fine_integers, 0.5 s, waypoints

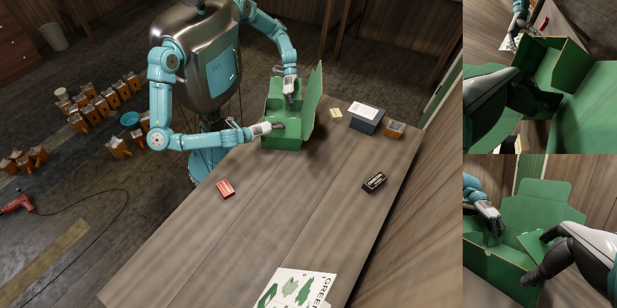R 445 -80 899, 0 69 -73, 74 48 46, 94, tips 15 -6 124, 21 100 125, 4 104 125. L 423 153 857, 35 -1 -94, -36 92 -14, 0, tips 14 -37 124, 21 -49 125, 5 -49 125. Base. Camera 876 -799 1804, -43 45 -79, 79 60 -9
44523,-7963,89906,-10867,-24405,-9737,9354,1547,-646,12392,2079,10041,12497,422,10376,12528,42277,15325,85715,-5500,27405,-1073,0,1432,-3664,12351,2072,-4923,12529,467,-4857,12467,0,0,0

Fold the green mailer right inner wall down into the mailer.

44591,-7914,89813,-10849,-24414,-9710,9109,1543,-446,12452,2071,9976,12513,417,10219,12558,42084,15363,84687,-5502,27476,-1036,27,1695,-5420,11695,1932,-3422,11865,500,-4326,12148,0,1,1
